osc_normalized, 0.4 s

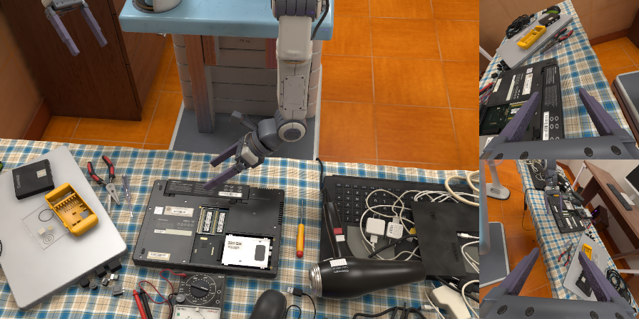R 473 -312 895, 53 54 -66, 85 -40 35, 80. L 666 4 678, 15 -75 -65, -97 0 -22, 80. Camera 1409 212 1655, -63 -12 -77, -13 99 -4

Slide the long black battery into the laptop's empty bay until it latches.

[0.000, 0.000, 0.000, 0.000, 0.000, 0.000, -1.00, -0.006, 0.124, 0.151, 0.000, 0.045, 0.002, -1.00]
